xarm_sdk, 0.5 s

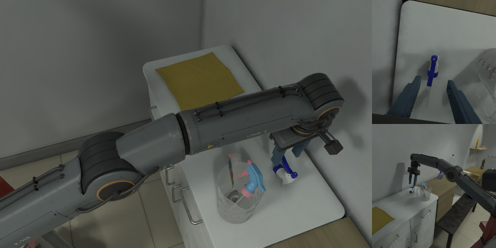R 634 592 126, -3 14 -99, -67 -74 -9, 54. Camera 594 41 869, -26 56 -78, 90 43 0
arm.set_servo_cartesian([633.7, 591.7, 126.2, -175.0, 6.5, -41.4])
arm.set_gripper_position(356)

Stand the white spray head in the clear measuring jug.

arm.set_servo_cartesian([634.3, 594.6, 108.3, -174.9, 6.7, -41.7])
